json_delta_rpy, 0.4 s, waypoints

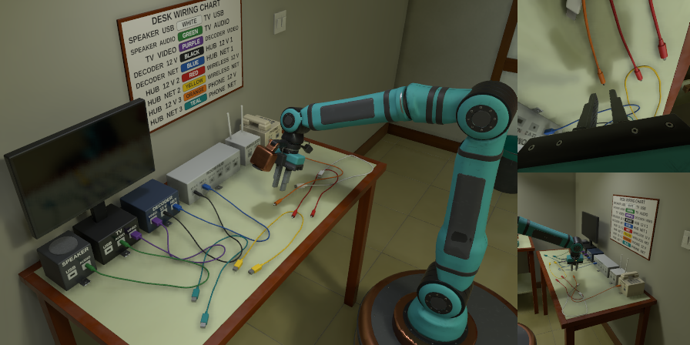R 544 -299 72, 26 24 -94, -68 74 0, 22. Base. Camera 723 928 915, -8 -84 -54, -100 9 0

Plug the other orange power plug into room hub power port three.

{"arm": {"position": {"x": 0.4, "y": -1.8, "z": -54.8}, "rotation": {"roll": 7.8, "pitch": -8.2, "yaw": 1.8}}, "base": {"forward": 0.1, "left": -0.1, "turn_left": 0.0}}
